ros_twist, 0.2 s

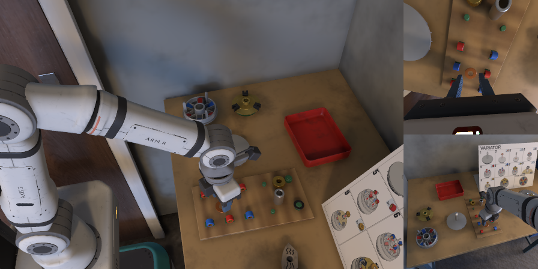R 481 -1 46, 0 1 -100, 33 -94 -1, 37. Camera 435 -421 829, 3 63 -78, 98 -16 -9

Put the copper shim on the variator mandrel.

twist: {linear: {x: -0.001, y: 0.000, z: -0.082}, angular: {x: 0.00, y: 0.00, z: 0.00}}
gripper: {position: 0.037}
